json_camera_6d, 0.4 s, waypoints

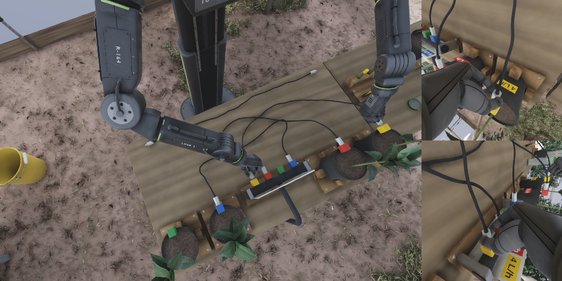R 150 124 724, 18 83 53, 89 -36 26, 1, tips 18 30 104, 14 50 105, 6 38 52, -8 36 47, -18 35 42. L 590 -74 690, 73 57 39, 68 -53 -50, 3, tips 16 -29 104, 15 -50 105, 6 -38 53, -9 -36 47, -18 -35 43. Base. Camera 809, -2 -28 -96
{"right": {"position": [0.150, 0.124, 0.724], "rotation": [-0.410, -0.429, 0.805, 0.895, -0.360, 0.264], "gripper": 0.001, "thumb": [0.018, 0.030, 0.104], "index": [0.014, 0.050, 0.105], "middle": [0.006, 0.038, 0.052], "ring": [-0.008, 0.036, 0.047], "little": [-0.018, 0.035, 0.042]}, "left": {"position": [0.590, -0.074, 0.690], "rotation": [0.082, -0.629, 0.773, 0.683, -0.529, -0.503], "gripper": 0.003, "thumb": [0.016, -0.029, 0.104], "index": [0.015, -0.050, 0.105], "middle": [0.006, -0.038, 0.053], "ring": [-0.009, -0.036, 0.047], "little": [-0.018, -0.035, 0.043]}, "base": [0.000, 0.000, 0.000]}

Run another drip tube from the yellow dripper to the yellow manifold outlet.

{"right": {"position": [0.150, 0.125, 0.726], "rotation": [-0.406, -0.422, 0.810, 0.897, -0.354, 0.265], "gripper": 0.005, "thumb": [0.018, 0.027, 0.104], "index": [0.014, 0.052, 0.105], "middle": [0.006, 0.037, 0.053], "ring": [-0.008, 0.035, 0.047], "little": [-0.018, 0.034, 0.043]}, "left": {"position": [0.590, -0.074, 0.692], "rotation": [0.082, -0.625, 0.776, 0.680, -0.534, -0.502], "gripper": 0.006, "thumb": [0.016, -0.027, 0.104], "index": [0.015, -0.052, 0.105], "middle": [0.006, -0.037, 0.053], "ring": [-0.009, -0.037, 0.047], "little": [-0.018, -0.034, 0.043]}, "base": [0.000, 0.000, 0.000]}
